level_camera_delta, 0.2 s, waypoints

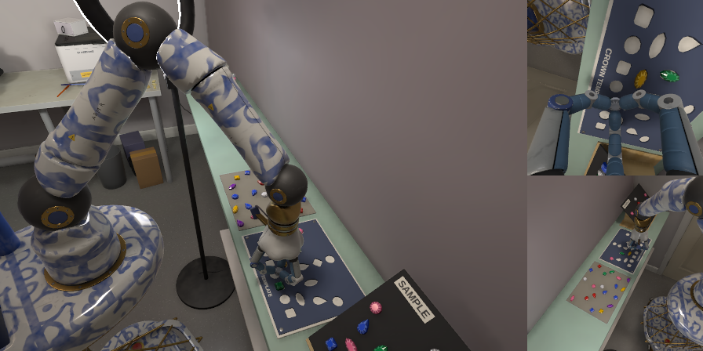R 40 593 425, -1 100 0, 99 1 13, 15, tips 0 -15 132, 14 7 132, -14 8 132. Base. Camera 1467, 1 60 80, 100 -1 0

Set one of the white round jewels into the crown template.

R510501463499506499485t500502498i496498497m503498498 B500500500
